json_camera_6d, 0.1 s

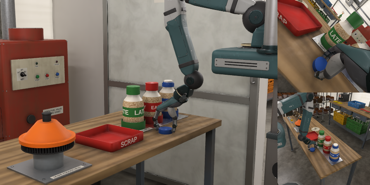R 109 147 1525, 0 98 17, -87 -8 49, 54, tips 15 11 124, 21 81 125, 4 80 126. Camera 430, 0 -98 -17
{"arm": {"position": [0.109, 0.147, 1.525], "rotation": [-0.496, 0.152, -0.855, -0.868, -0.084, 0.489], "gripper": 0.054, "thumb": [0.015, 0.011, 0.124], "index": [0.021, 0.081, 0.125], "middle": [0.004, 0.080, 0.126]}}

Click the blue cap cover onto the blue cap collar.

{"arm": {"position": [0.109, 0.146, 1.525], "rotation": [-0.497, 0.154, -0.854, -0.868, -0.084, 0.490], "gripper": 0.037, "thumb": [0.016, 0.028, 0.122], "index": [0.021, 0.072, 0.124], "middle": [0.004, 0.076, 0.125]}}
